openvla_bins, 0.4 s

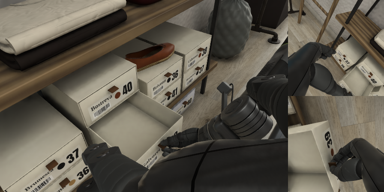R 60 128 560, -92 17 35, 38 60 71, 0, tips 16 42 124, 21 56 126, 4 53 126, -12 49 122, -27 50 109. L 24 20 134, -10 -10 99, 91 -42 5, 96, tips 15 12 123, 21 -106 124, 4 -106 125, -13 -107 122, -28 -104 102. Camera 654, -6 -74 -67

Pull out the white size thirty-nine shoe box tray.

130 129 126 128 128 128 4 128 119 131 128 135 130 128 134 130 128 130 128 128 130 128 128 128 128 128 128 128 255 128 128 128 128 128 128 128 128 128 128 128 128 128 128 128
